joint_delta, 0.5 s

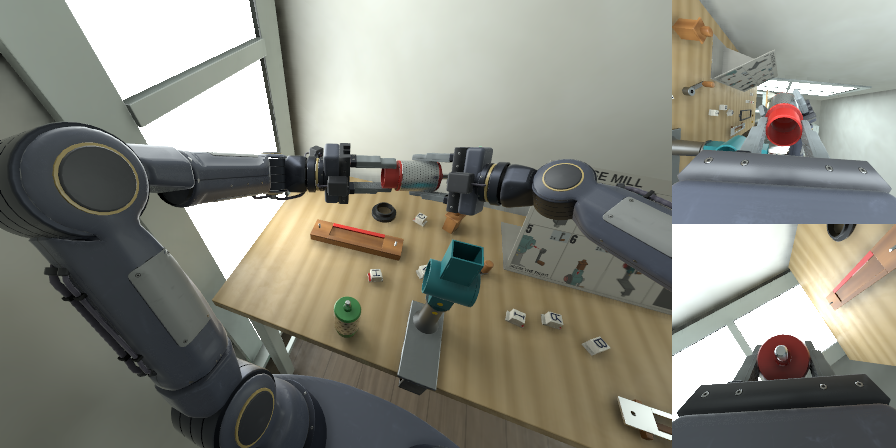R joints 33 32 68 98 7 28 54, 507 24 1192, 34 87 -35, -47 -16 -87, 57. L joints -2 13 -9 109 82 70 -35, 475 80 1199, 32 -95 0, 0 0 100, 46. Torso joints 507. Base. Camera 47 28 1520, 63 23 -74, 35 -94 0

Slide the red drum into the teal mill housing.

R499501500498499504499530 L500501500499501502499490 B500500500
